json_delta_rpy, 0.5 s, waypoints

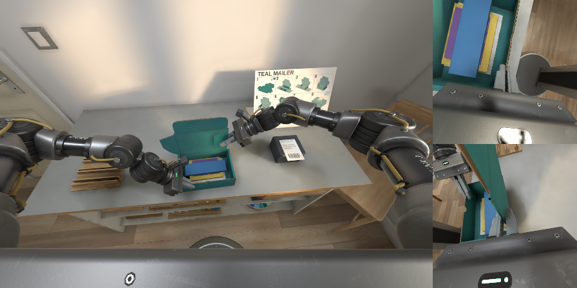R 539 -24 130, -11 82 -57, 99 13 1, 8. L 377 102 59, 8 -54 -84, -99 -14 0, 3. Base. Head 0 53. Camera 124 0 664, 61 0 -79, 0 -100 0

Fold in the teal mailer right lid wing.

{"right": {"position": {"x": 0.1, "y": 0.1, "z": -1.2}, "rotation": {"roll": 0.0, "pitch": 0.0, "yaw": -0.5}, "grip": 0.29}, "left": {"position": {"x": 0.6, "y": -0.9, "z": -4.0}, "rotation": {"roll": 0.1, "pitch": 0.1, "yaw": 0.1}, "grip": 0.00}}
